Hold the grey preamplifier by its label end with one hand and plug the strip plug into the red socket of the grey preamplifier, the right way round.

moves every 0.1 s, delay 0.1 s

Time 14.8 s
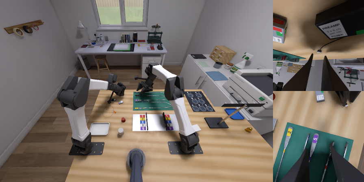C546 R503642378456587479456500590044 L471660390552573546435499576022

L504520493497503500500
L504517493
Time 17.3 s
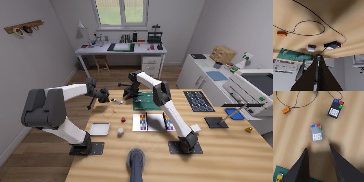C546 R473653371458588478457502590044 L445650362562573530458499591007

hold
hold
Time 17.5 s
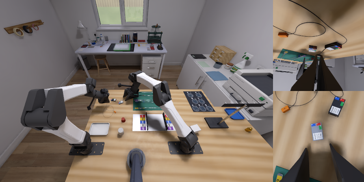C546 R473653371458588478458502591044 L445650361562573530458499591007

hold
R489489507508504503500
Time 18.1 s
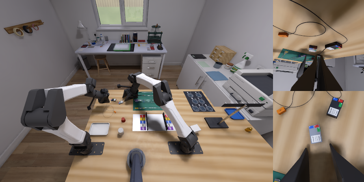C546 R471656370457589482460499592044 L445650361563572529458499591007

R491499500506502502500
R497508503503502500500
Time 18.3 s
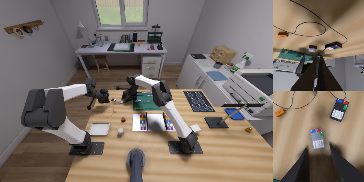C546 R469658368458589482460499591044 L445650361563572529458499591007

R501518503501502498500
R501517503
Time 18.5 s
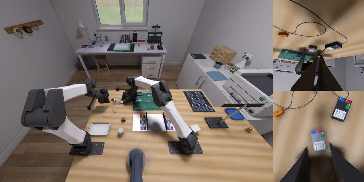C546 R469660368458589482460499592044 L445650361563572529458499591007

R501517503500501498500
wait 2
R501516503501501498493
hold
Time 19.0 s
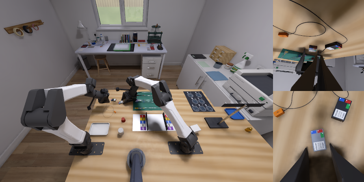C546 R469660368458589482460499592044 L445650361563572529458499591007

hold
R502516501500501497493
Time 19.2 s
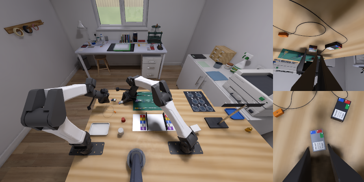C546 R469660368457589483460499592037 L445650361563572529458499591007

hold
R502516502500501497493
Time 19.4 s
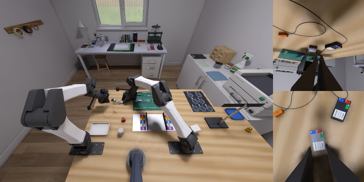C546 R469660368457589482460499592030 L445650361563572529458499591007

hold
R502516501500501497493
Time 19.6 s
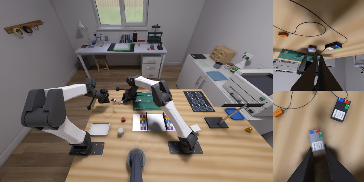C546 R468660368457589483460499592024 L445650361563572529458499591007

hold
hold
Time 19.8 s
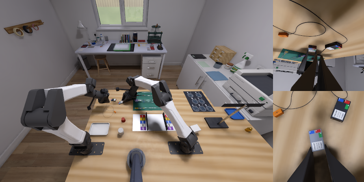C546 R468660368457589483460499592024 L445650361563572529458499591007

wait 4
R502513501
R504495499
R505477497 L502496502503500499500
R505468497 L509501511502497500500
R503462498501502498500 L518506521501494501500
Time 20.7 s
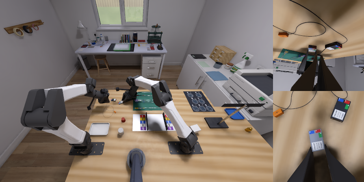C546 R469660368457589482460499592024 L445650361563572529458499591007

R499460501503501500500 L526509523500495501500
R498464502504501501500 L529511520498497502500
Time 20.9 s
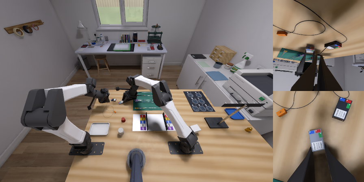C546 R469658367459589481460501592024 L446650362563572530458498591007

R498468502 L524509516
R498472502504501502500 L517503515501498501500
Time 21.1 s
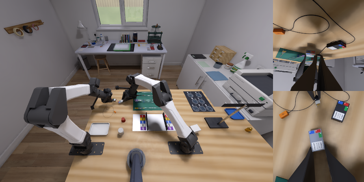C546 R469655368459589482460500592024 L451653363563573529458501591007

R498476501 L511499514502499501500
hold
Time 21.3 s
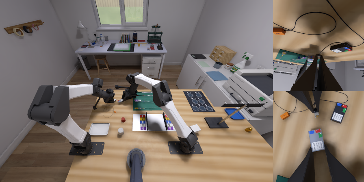C546 R469654368459589482460500592024 L455654364562573527458502591007

L503499512502499501500
hold
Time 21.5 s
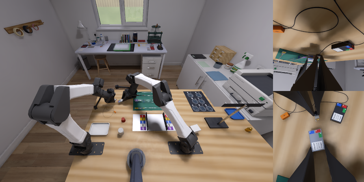C546 R469654368458589482460500592024 L456654364562573527458502591007

hold
hold
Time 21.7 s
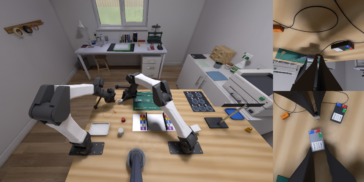C546 R469654368458589482460500592024 L456654365562573528458502591007

L508498510501499498500
L514498510501500495500
L516499508500500495500
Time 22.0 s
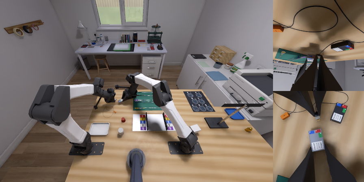C546 R469654368458589482460500592024 L456654365562573528458502591007

L515501506500501495500
hold
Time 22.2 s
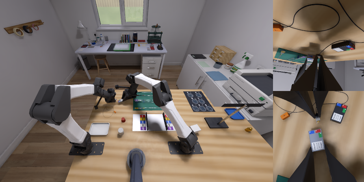C546 R469654368458589482460500592024 L457654365563573528457503590007

L510500505
L508500504500501497500
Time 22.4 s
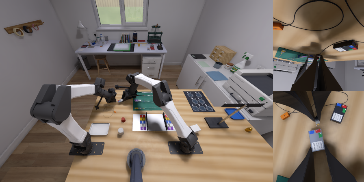C546 R469654368458589482460500592024 L458654365564572527458503590007

hold
hold
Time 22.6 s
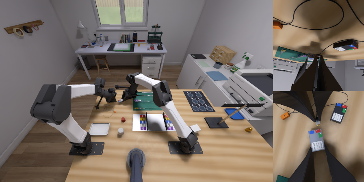C546 R469654368458589482460500592024 L458654365564572528458503590007

R496487504504501502500 L503500503502502500500
R494494507504500503500 L500499503503503501500
R495496507
L500499503503502501500
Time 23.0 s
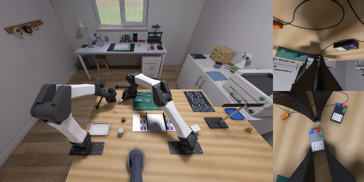C546 R469654368458589482460500592024 L458654365564572528458503591007

hold
R496496504
